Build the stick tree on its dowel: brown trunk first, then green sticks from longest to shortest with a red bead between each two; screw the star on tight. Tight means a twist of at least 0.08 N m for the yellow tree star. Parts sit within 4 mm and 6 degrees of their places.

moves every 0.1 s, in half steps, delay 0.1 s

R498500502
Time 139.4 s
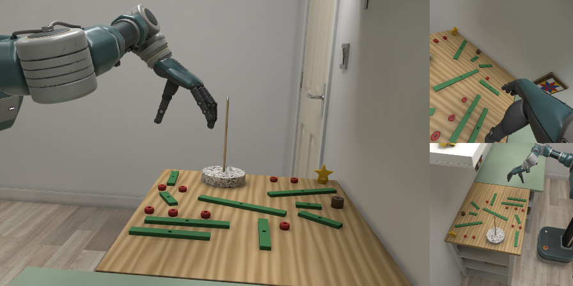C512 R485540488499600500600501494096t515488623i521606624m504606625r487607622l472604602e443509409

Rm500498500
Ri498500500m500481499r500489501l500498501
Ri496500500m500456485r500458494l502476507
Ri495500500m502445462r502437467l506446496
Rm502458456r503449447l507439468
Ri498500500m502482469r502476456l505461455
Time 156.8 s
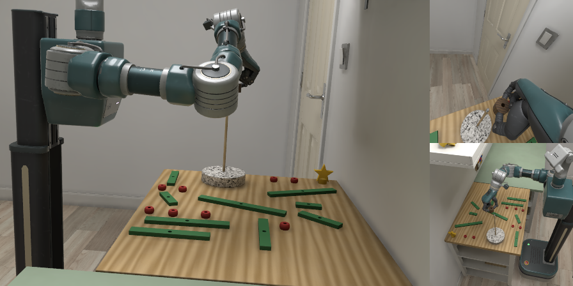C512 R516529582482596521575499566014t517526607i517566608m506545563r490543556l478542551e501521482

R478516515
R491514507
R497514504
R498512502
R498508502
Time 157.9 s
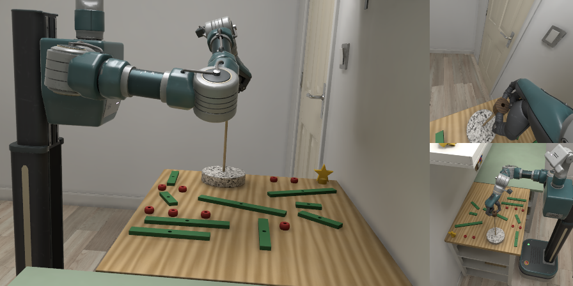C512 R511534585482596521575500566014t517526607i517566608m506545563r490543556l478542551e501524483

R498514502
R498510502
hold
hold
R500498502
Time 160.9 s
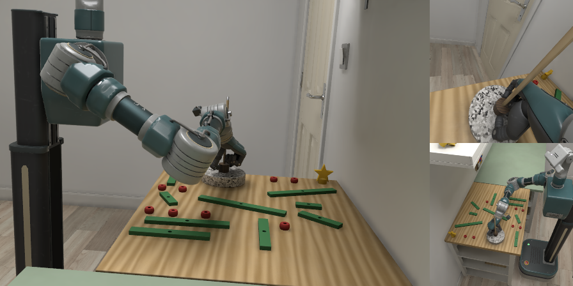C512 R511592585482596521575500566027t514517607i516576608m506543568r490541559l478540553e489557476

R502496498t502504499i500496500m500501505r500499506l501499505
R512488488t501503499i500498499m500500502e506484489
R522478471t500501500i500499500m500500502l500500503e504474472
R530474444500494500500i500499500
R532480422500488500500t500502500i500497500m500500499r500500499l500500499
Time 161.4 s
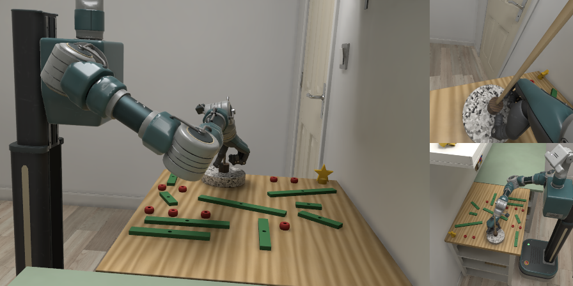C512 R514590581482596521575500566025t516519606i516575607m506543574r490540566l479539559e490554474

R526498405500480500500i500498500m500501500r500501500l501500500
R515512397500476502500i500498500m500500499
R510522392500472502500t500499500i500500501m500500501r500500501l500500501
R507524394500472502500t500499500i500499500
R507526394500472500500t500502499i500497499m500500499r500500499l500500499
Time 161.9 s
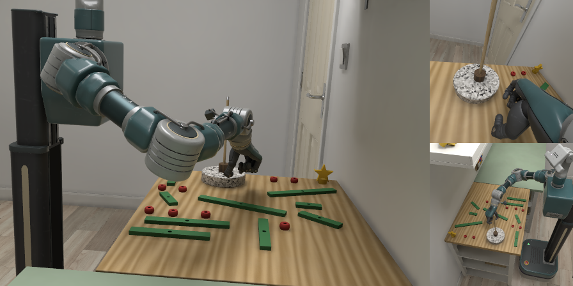C512 R520591556478596517561500579022t516521606i517572608m506544574r490540566l479539559e483549454

R507524396500472500500t501501500i500500499m499500500r500500499l501500500
R508520402500474500500i500501500m500500501r499500500l501500500
R506518416500476500500m500500501r500500501l500500501
R505514440500482500500
R501508462498488500500
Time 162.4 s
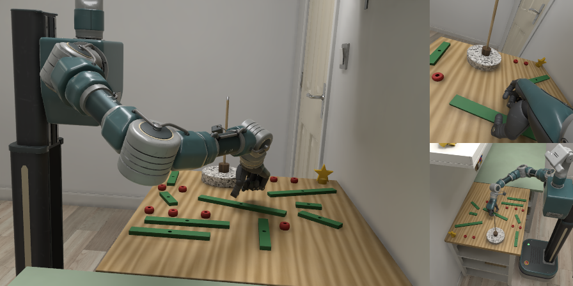C512 R522597531475596513543499590021t517521606i517572607m506544575r490540566l479539560e472547441

R500504484
R499502494
hold
hold
hold
R501510506
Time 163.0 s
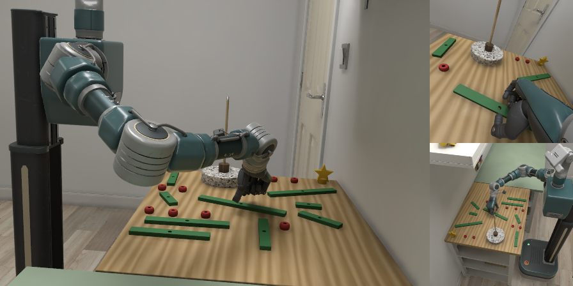C512 R522598527475596511540500592021t517521606i517572607m506544575r490540566l479539560e471547440

R503520508500498500500
R501530508e507508509
R501528506
R499522504500500500500
R498514502t500503500i500498500
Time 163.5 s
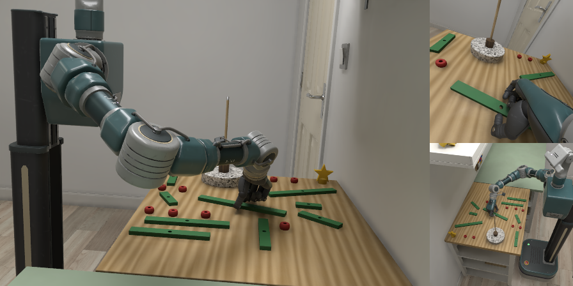C512 R523603529475596511539500592021t517521606i517572607m506544575r490540566l479539560e472548441

R498508502t500505500i500495500
R498506502
Ri500496500
Ri501496501
Ri501496501
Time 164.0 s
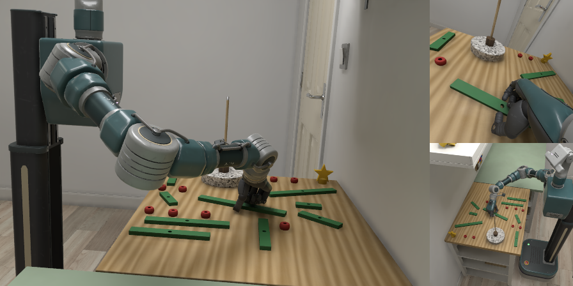C512 R523604529475596511539500592015t517525606i517567607m506543575r490540566l479539560e471549442

Rt500503501i501496501
Rt500504500i500495500
Rt500504500i500495500
Rt499500500i500499500
R496504499t500502499i500498499m500500498r500500498l500500499
R496502499t500505498i501496497m500500497r500500497l500500497
R498500500m500500497l501500497
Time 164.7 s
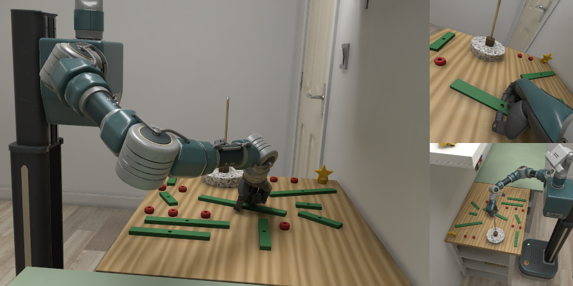C512 R523604529475596511539500592011t518528606i518563608m506544573r490540566l479539559e471549442

R498498502i501494498m500500497r500500497
R497486504m500500497r500500497l501501497
R497466504t499502499i500495498m500500497
R494442511500502500500t499500500i500496499m500500497r500500497l500500498
R491422521500506500500m500500497r500501498l500500498
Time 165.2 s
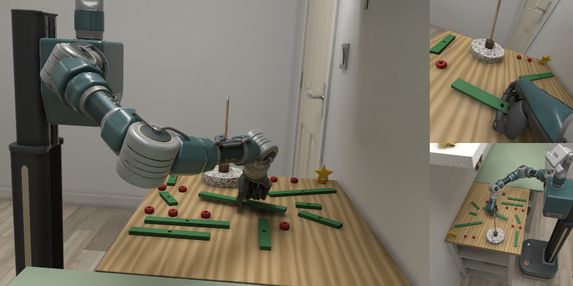C512 R523600529475596511539500592010t518529606i518564608m506544569r490540561l479540555e472548441

R485410536500510500500
R479406547500514500500t500501499m500501500l500501500
R476404557500514500500m500500501e525460508
R475404559500516500500t500502499i501496498
R475404559500516500500t500503499i501495498m500500499
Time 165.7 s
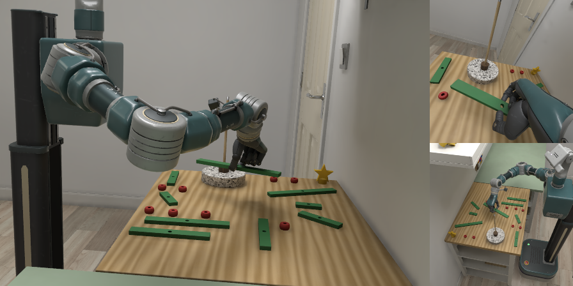C512 R519578539476596514548500588010t517528607i518563608m506544567r490541559l479541554e475540441

R476404557500516500500r499501499l500500499
R476402557500516500500t500503498i501494497m500501497r499501498l500501498
R477404559500516500500t500504498
R481406564500516500500i501493497m500501498r500501498l500501498e542444543
R486408569500516500500t500503498i501494497m500500498r500501498
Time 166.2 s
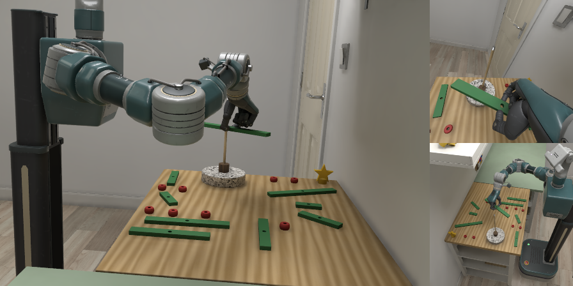C512 R513553553478596517560500580010t518529607i518563608m506545564r490542558l478542552e484530448

R494414572500518500500
R503418577500518500500t500501499i501496498m500499500
R515432581500518500500m500500502r500499502l501499502
R524448582500518498500t499500499m500500503
R527468567500514498500t499501499m500500503r500499503l501499502
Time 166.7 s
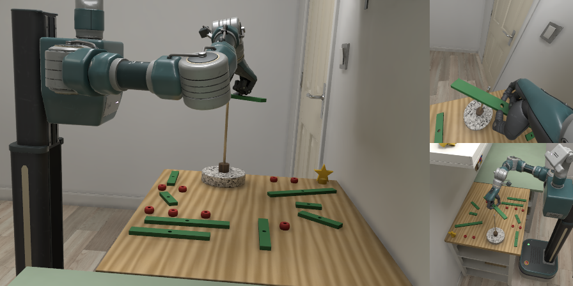C512 R514534572480596520571500570010t518529607i518563608m506544564r490542557l478541552e496515464

R524484546500508500500
R517494525500506500500
R506500511t500501499m500500501l500500501
hold
R498500502
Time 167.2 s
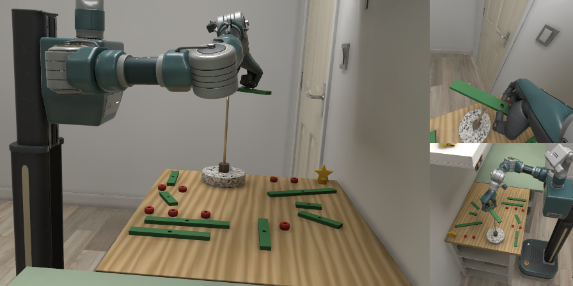C512 R519531581481596521575500566010t517528606i518563608m506544567r490542560l478541554e499511475

hold
hold
R482506512
R467514521
R460518527500500498500e503496510
R464516523e503498510
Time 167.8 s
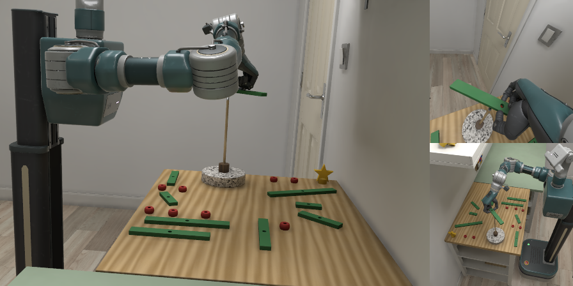C512 R515532583482596521575500566010t517528606i518563608m506544567r490542560l478541554e500511476

R478514513
R491514507
R498514502
R498512502
R498508502
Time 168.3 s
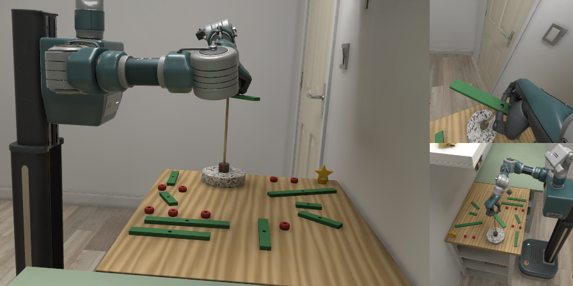C512 R512536585482596521576499566010t517528606i518563608m506544567r490542560l478541554e500512477

hold
hold
hold
R498506502
R498510502498502502500
R498514502
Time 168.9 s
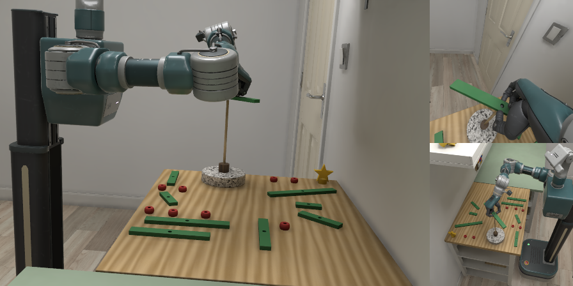C512 R511538585482596521576500566010t517528606i518563608m506544567r490542560l478541554e500513477

R497514504500500500500
hold
R498504502
hold
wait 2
R498520502
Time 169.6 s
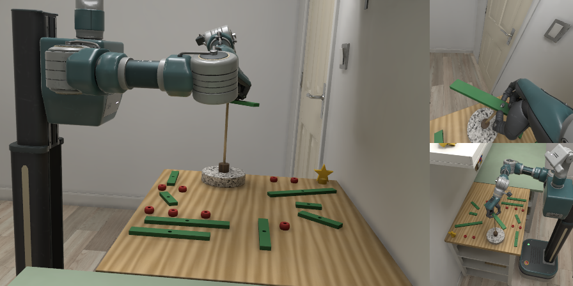C512 R511540585482596521576500565010t517528606i518563608m506544567r490542560l478541554e500514477

R498542502
R498572502
R498590502
R498604502e493554491
R498606502
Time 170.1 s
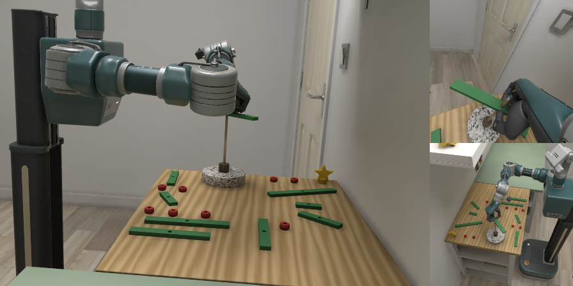C512 R511552585482596521576500565010t517528606i518563608m506544567r490542560l478541554e500522476

R498606502
R498604502
R498596502
R498584502
R498564502
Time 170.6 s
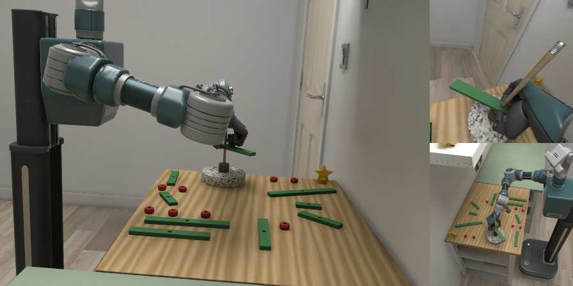C512 R511578585482596521576500565010t517528606i518563608m506544567r490542560l478541554e497537475

R500542502i500497499
R498522502t500501500i500499500e498506502
R498510502t500499500i500501500
Rt500498500i500501500
Rt500497500i500502500
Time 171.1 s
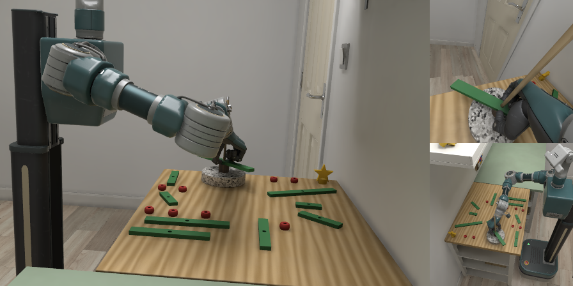C512 R511589585482596521576500565011t517528607i518564609m506544567r490542560l478541554e495542475

Rt500497500i500503499
Rt499495500i499507499m500500501r500500501l500500501
Ri499507500m500499504r500500502l500500502
Ri499505500m500499505
Rm500500505r500500502l500500502
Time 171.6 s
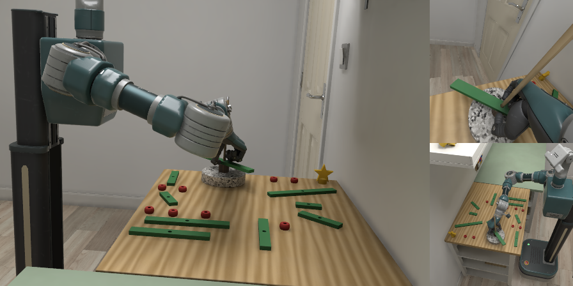C512 R511589585482596521576500565020t517522606i517571608m506544569r490542561l478541555e495542475

R507492493m500500503r500500502
R519480481m500500502r500500502l500500502
R538464463500502500500r500500502
R554454451500504500500
R572450452500506500500r500499501l501499501
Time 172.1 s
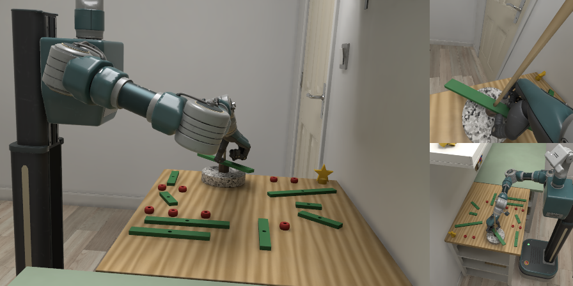C512 R515585581482596521576500565022t516521606i517573608m506543574r490542564l478541558e495539471

R584454462500510500500r500499501
R595478485498512500500e510476512
R601508513498514500500r500499501e518492543
R598532534498514500500l500499501e521508566
R592542546500516500500r500500501e519522580
